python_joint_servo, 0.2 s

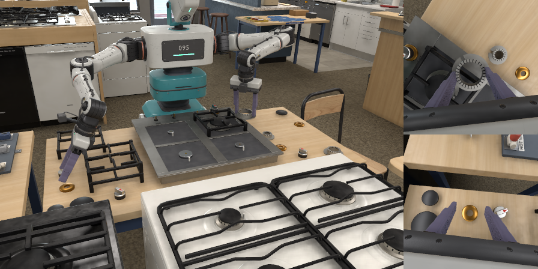R joints 86 47 -97 55 63 -87 -76, 566 -563 870, -2 -50 -86, -100 4 0, 71. L joints 108 46 -109 114 103 -90 21, 377 222 923, -13 13 -98, 70 72 0, 71. Torso joints 337. Base. Camera 1678 -459 1529, -84 30 -45, 33 94 2
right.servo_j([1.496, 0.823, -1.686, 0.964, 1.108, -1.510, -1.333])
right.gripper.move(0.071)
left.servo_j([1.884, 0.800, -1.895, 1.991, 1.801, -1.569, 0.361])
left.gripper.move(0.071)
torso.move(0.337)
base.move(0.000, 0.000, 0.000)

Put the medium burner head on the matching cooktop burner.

right.servo_j([1.498, 0.824, -1.686, 0.966, 1.108, -1.511, -1.333])
left.servo_j([1.877, 0.664, -1.880, 1.936, 1.782, -1.555, 0.154])
left.gripper.move(0.061)
